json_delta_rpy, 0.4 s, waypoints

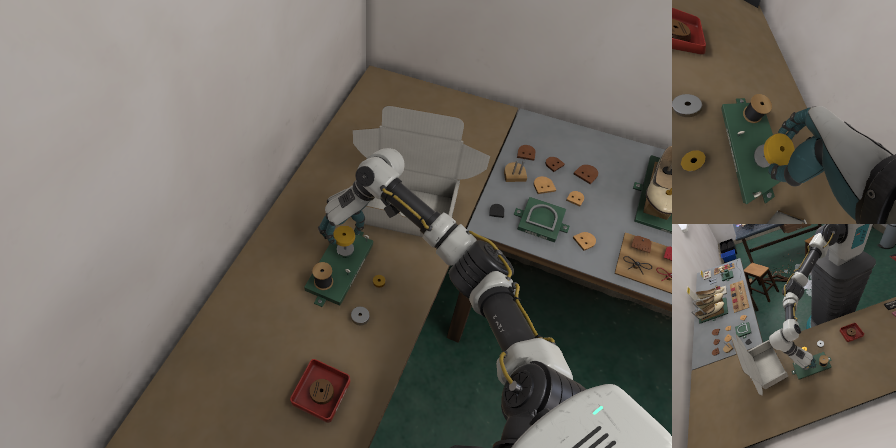R 465 -592 906, 0 0 -100, 82 57 0, 47, tips 15 16 124, 23 78 125, 6 78 125, -10 42 56, -22 41 51. Base. Camera 204 145 2051, 21 -54 -82, -95 -30 -4

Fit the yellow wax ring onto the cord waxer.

{"arm": {"position": {"x": -0.4, "y": -0.8, "z": -8.5}, "rotation": {"roll": -0.1, "pitch": 0.0, "yaw": -0.1}, "grip": 0.34, "thumb": {"thumb_x": 1.0, "thumb_y": 14.8, "thumb_z": -2.0}, "index": {"index_x": -0.7, "index_y": -7.9, "index_z": -1.0}, "middle": {"middle_x": 0.0, "middle_y": -6.8, "middle_z": -1.2}, "ring": {"ring_x": -0.5, "ring_y": -0.5, "ring_z": 0.6}, "little": {"little_x": 0.5, "little_y": -0.4, "little_z": 0.8}}}
